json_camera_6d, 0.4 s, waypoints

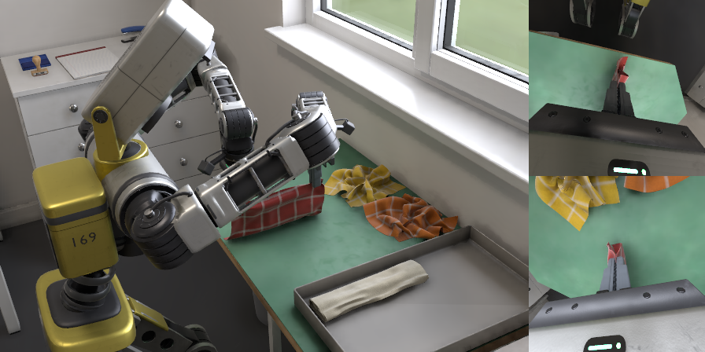R 121 11 1493, 9 79 61, 44 52 -74, 2. L -57 60 1423, 1 82 58, -43 -52 74, 2. Base. Camera 875, -5 -86 -50
{"right": {"position": [0.121, 0.011, 1.493], "rotation": [0.895, -0.328, 0.303, 0.438, 0.516, -0.736], "gripper": 0.002}, "left": {"position": [-0.057, 0.060, 1.423], "rotation": [-0.902, 0.253, -0.350, -0.432, -0.518, 0.738], "gripper": 0.002}, "base": [0.000, 0.000, 0.000]}

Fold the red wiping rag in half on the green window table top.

{"right": {"position": [0.137, 0.045, 1.479], "rotation": [0.899, -0.322, 0.296, 0.436, 0.604, -0.667], "gripper": 0.000}, "left": {"position": [-0.042, 0.094, 1.409], "rotation": [-0.901, 0.256, -0.350, -0.432, -0.603, 0.671], "gripper": 0.000}, "base": [0.000, 0.000, 0.000]}
